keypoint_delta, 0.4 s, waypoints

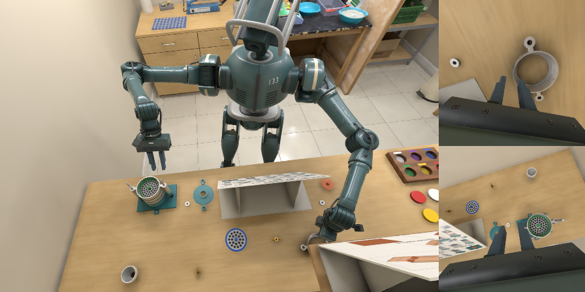R -261 661 366, 1 87 -50, -100 -1 -4, 26. L 365 921 189, 2 100 1, -44 2 -90, 26. Base. Camera 983, -5 83 56, 100 6 0

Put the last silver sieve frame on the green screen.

R500500500 L518515495499499498493500501
